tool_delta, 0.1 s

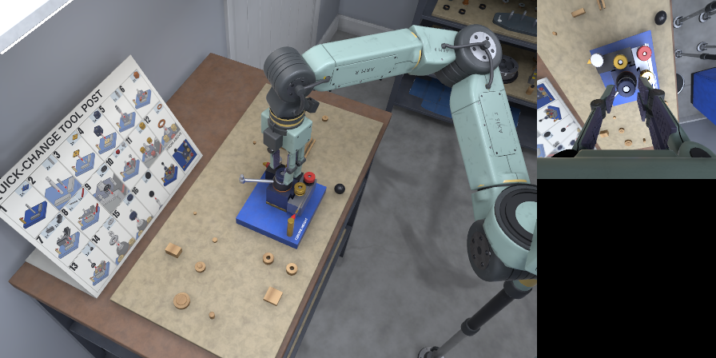R 41 750 589, 0 100 0, 74 0 -68, 36. Base. Camera 906, 1 80 60, 100 -1 0

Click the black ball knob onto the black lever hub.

R513507484500500500503 B500500500
